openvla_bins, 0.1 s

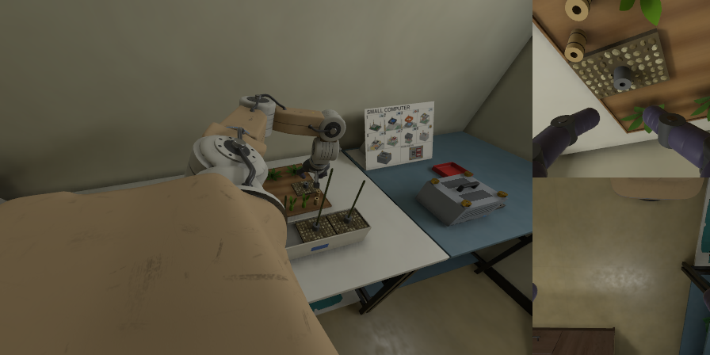R 380 354 59, 0 76 65, -23 -63 74, 126, tips 0 -74 146, 0 74 147. L 179 -3 780, 3 34 94, -100 -4 5, 33, tips 0 25 146, 0 -25 147. Base. Head 77 40. Camera 615, 0 -76 -65

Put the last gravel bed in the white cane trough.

128 128 128 128 128 128 255 128 128 128 128 128 128 128 131 135 128 127 126 67 128 128 128 128 128 128 128 128 128 128 128
